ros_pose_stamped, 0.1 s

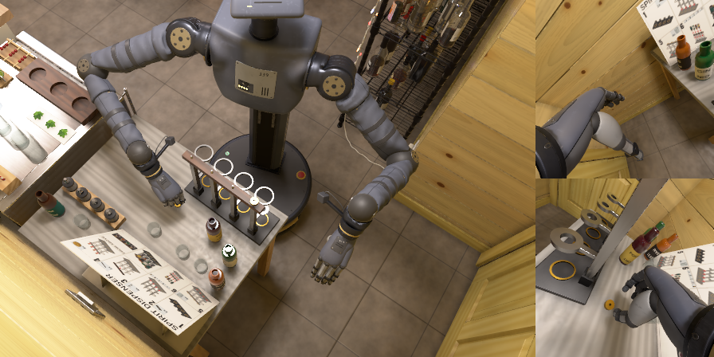R 420 -181 75, 0 0 -100, 46 89 0, 23, tips 15 21 124, 16 73 126, 6 43 74, -10 40 66, -21 39 59. L 520 340 242, 0 0 -100, -97 26 0, 96, tips 15 12 123, 21 -106 124, 4 -106 125, -13 -107 122, -28 -104 102. Base. Camera 885 224 1463, -41 -8 -91, -29 96 4
right_pose: {position: {x: 0.4199, y: -0.1806, z: 0.0754}, orientation: {x: 0.235, y: 0.972, z: 0.001, w: 0.000}}
right_gripper: {position: 0.0226}
right_thumb: {thumb_x: 0.0153, thumb_y: 0.0206, thumb_z: 0.1245}
right_index: {index_x: 0.0156, index_y: 0.0732, index_z: 0.1258}
right_middle: {middle_x: 0.0065, middle_y: 0.0432, middle_z: 0.0737}
right_ring: {ring_x: -0.0096, ring_y: 0.0404, ring_z: 0.0658}
right_little: {little_x: -0.0210, little_y: 0.0389, little_z: 0.0593}
left_pose: {position: {x: 0.5203, y: 0.3402, z: 0.2420}, orientation: {x: -0.608, y: 0.794, z: 0.000, w: 0.001}}
left_gripper: {position: 0.0960}
left_thumb: {thumb_x: 0.0150, thumb_y: 0.0120, thumb_z: 0.1231}
left_index: {index_x: 0.0211, index_y: -0.1057, index_z: 0.1242}
left_middle: {middle_x: 0.0040, middle_y: -0.1062, middle_z: 0.1253}
left_ring: {ring_x: -0.0126, ring_y: -0.1069, ring_z: 0.1215}
left_little: {little_x: -0.0282, little_y: -0.1044, little_z: 0.1022}
base: {forward: 0.0000, left: 0.0000, turn_left: 0.000}

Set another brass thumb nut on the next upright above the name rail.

right_pose: {position: {x: 0.4198, y: -0.1806, z: 0.0593}, orientation: {x: 0.234, y: 0.972, z: 0.001, w: -0.001}}
right_gripper: {position: 0.0231}
right_thumb: {thumb_x: 0.0152, thumb_y: 0.0204, thumb_z: 0.1244}
right_index: {index_x: 0.0157, index_y: 0.0739, index_z: 0.1258}
right_middle: {middle_x: 0.0065, middle_y: 0.0432, middle_z: 0.0738}
right_ring: {ring_x: -0.0097, ring_y: 0.0405, ring_z: 0.0651}
right_little: {little_x: -0.0216, little_y: 0.0389, little_z: 0.0593}
left_pose: {position: {x: 0.5204, y: 0.3403, z: 0.2418}, orientation: {x: -0.608, y: 0.794, z: 0.000, w: 0.001}}
base: {forward: 0.0001, left: 0.0000, turn_left: -0.001}
